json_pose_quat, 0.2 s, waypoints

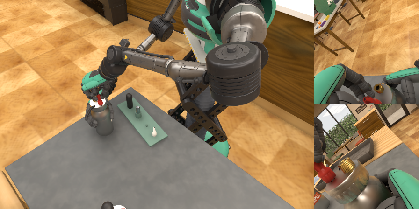R 459 201 91, -29 92 -26, 95 30 1, 49, tips 16 13 123, 22 75 125, 5 78 124, -12 82 121, -27 86 108. L 451 194 215, 0 0 -100, -94 33 0, 5, tips 16 -37 123, 23 -59 125, 5 -56 124, -9 -41 57, -21 -40 52. Base. Camera 355 781 794, -12 -66 -74, -98 18 1
{"right": {"position": [0.459, 0.201, 0.091], "rotation": [0.487, -0.469, -0.642, -0.362], "gripper": 0.049, "thumb": [0.016, 0.013, 0.123], "index": [0.022, 0.075, 0.125], "middle": [0.005, 0.078, 0.124], "ring": [-0.012, 0.082, 0.121], "little": [-0.027, 0.086, 0.108]}, "left": {"position": [0.451, 0.194, 0.215], "rotation": [0.002, -0.577, 0.817, 0.001], "gripper": 0.005, "thumb": [0.016, -0.037, 0.123], "index": [0.023, -0.059, 0.125], "middle": [0.005, -0.056, 0.124], "ring": [-0.009, -0.041, 0.057], "little": [-0.021, -0.040, 0.052]}, "base": [0.000, 0.000, 0.000]}

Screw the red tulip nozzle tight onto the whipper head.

{"right": {"position": [0.459, 0.201, 0.090], "rotation": [0.488, -0.470, -0.641, -0.360], "gripper": 0.034, "thumb": [0.017, 0.054, 0.114], "index": [0.020, 0.054, 0.120], "middle": [0.005, 0.063, 0.120], "ring": [-0.012, 0.075, 0.120], "little": [-0.027, 0.085, 0.109]}, "left": {"position": [0.453, 0.195, 0.217], "rotation": [0.000, -0.437, 0.900, -0.001], "gripper": 0.000, "thumb": [0.018, -0.062, 0.112], "index": [0.021, -0.043, 0.119], "middle": [0.005, -0.045, 0.118], "ring": [-0.010, -0.042, 0.056]}}
